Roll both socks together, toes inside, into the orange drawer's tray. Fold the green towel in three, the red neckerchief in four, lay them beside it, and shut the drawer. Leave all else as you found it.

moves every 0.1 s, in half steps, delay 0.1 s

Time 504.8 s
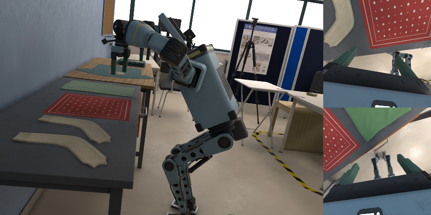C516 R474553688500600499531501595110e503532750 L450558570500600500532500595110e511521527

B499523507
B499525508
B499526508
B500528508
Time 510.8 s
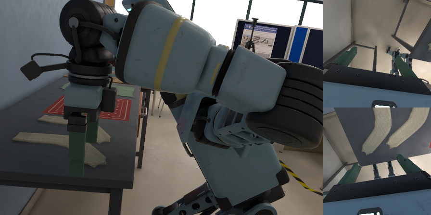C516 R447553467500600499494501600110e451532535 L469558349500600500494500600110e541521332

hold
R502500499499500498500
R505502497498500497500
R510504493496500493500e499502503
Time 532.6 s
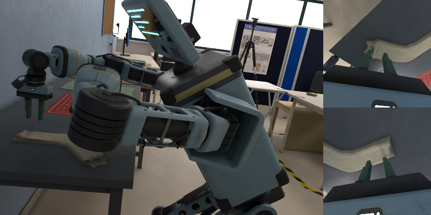C516 R391596480500600500400500505033e448545531 L449594441487597518432477569033e473544356

R563484496501520497500 L473470467528492520500
R563490494501520497503 L471470467528490520503
R563492489499520498500 L467468469529490519500
R562492488499520498503e505486521 L467470469528490517503
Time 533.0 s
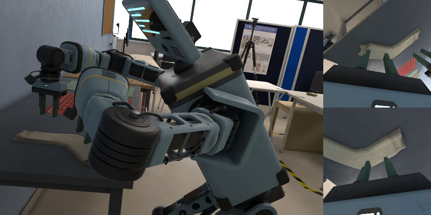C516 R404591479500600500402500521039e449541541 L443587433470588537433453557039e487548342

R562494485501522497500e507484517 L464470468529490519500
R563496479501522497503 L462470468528490520503
R560500474499520498500 L462472468528490520500
R556498472499520498503 L460470469529490519503
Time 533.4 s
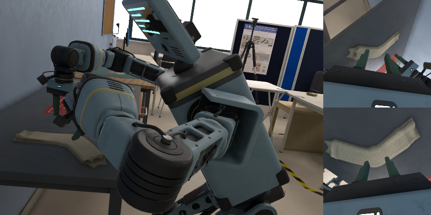C516 R418590476500600501407500537045e450539545 L436580426455573552437433540045e500553333

R555500470499520498500 L460472469529490519500
R555500468499520498503 L460472469529490519503
R555502463501520497500e502484477 L458472470528490520500
R551502461502520499503e502482470 L457472469528490520503
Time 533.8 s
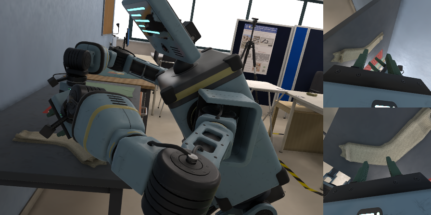C516 R430589469500600500414500551051e450538543 L427574419442552562446418519051e509557328

R549502458500520500500 L457472469529490519500
R546500457499520498503 L457472469529490519503
R545500455499520498500 L457474471531490520500
R544502454499520498503 L456474470531490520503
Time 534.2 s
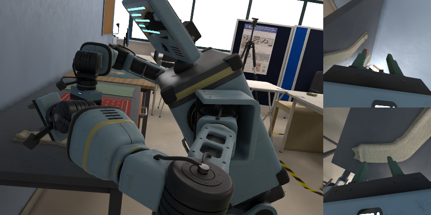C516 R441590460500600500423500563057e450535536 L417568412431529566458409496057e514559327

R543502452500520500500 L457474469528490520500
R540500452500520500500 L457474469527490518500
R527500468499514498500 L471484478519492514500
R509500489 L489494491
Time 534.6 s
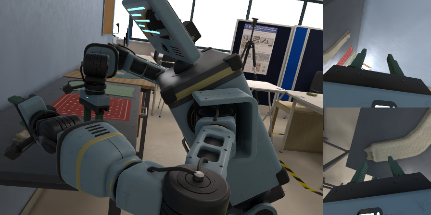C516 R450590450500600500433500575060e451533526 L408562406423504564473407474060e513562327

hold
R500500500
L499502498502500499500
R503518501 L499502498519500482500
